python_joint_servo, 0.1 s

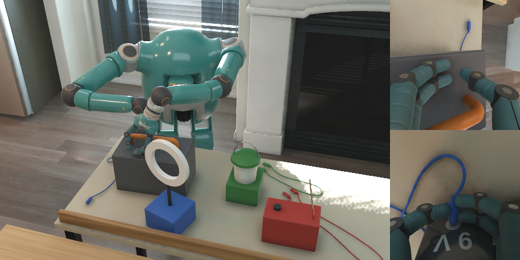R joints 80 63 -62 123 77 -91 8, 416 -179 852, 6 -4 -100, 38 92 -1, 5, tips 0 -14 128, 12 7 131, -12 10 131. L joints 108 11 -49 49 -99 77 -53, 584 -194 1012, 11 -50 -86, -37 -83 43, 12, tips 0 16 146, 12 -14 146, -12 -12 146. Torso joints 436. Base. Camera 1978 -5 2019, -83 2 -56, 5 100 -3
right.servo_j([1.390, 1.106, -1.087, 2.140, 1.339, -1.585, 0.144])
right.gripper.move(0.005)
right.move_thumb(0.000, -0.014, 0.128)
right.move_index(0.012, 0.007, 0.131)
right.move_middle(-0.012, 0.010, 0.131)
left.servo_j([1.883, 0.195, -0.856, 0.858, -1.726, 1.352, -0.925])
left.gripper.move(0.012)
left.move_thumb(0.000, 0.016, 0.146)
left.move_index(0.012, -0.014, 0.146)
left.move_middle(-0.012, -0.012, 0.146)
torso.move(0.436)
base.move(0.000, 0.000, 0.000)

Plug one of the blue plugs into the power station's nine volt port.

right.servo_j([1.393, 1.109, -1.081, 2.139, 1.334, -1.586, 0.146])
right.gripper.move(0.000)
right.move_thumb(0.000, 0.005, 0.116)
right.move_index(0.012, -0.009, 0.120)
right.move_middle(-0.012, -0.007, 0.120)
left.servo_j([1.869, 0.188, -0.864, 0.863, -1.726, 1.353, -0.920])
left.gripper.move(0.023)
left.move_index(0.012, -0.015, 0.146)
left.move_middle(-0.012, -0.035, 0.152)
